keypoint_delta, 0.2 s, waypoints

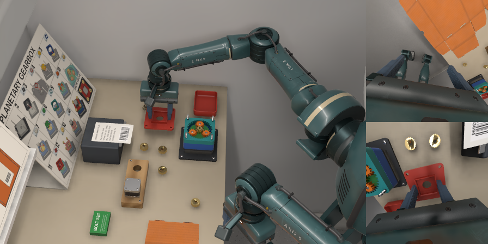R -46 1208 1195, 0 100 0, -100 0 7, 48. L 153 1022 627, 0 100 0, -54 0 84, 110. Base. Camera 1268, 2 72 69, 100 -2 0

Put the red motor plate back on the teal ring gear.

R525458486491500500510500499 L500500500 B500500500
